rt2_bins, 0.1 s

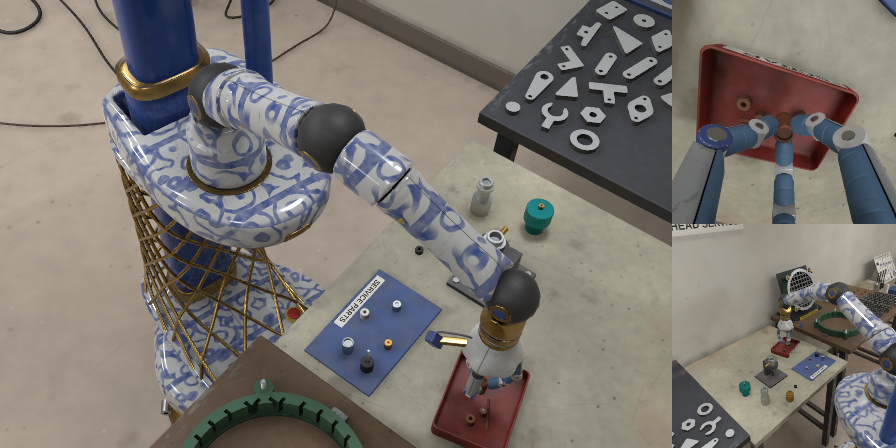R 657 93 62, -1 1 -100, -29 96 1, 14, tips 0 -14 146, 13 8 147, -14 8 146. Base. Camera 983 -475 1213, -49 39 -78, 60 80 2

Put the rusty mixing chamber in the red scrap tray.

0 128 128 122 128 128 127 254 128 128 128 128 128 128 128 128 128 128 128 128
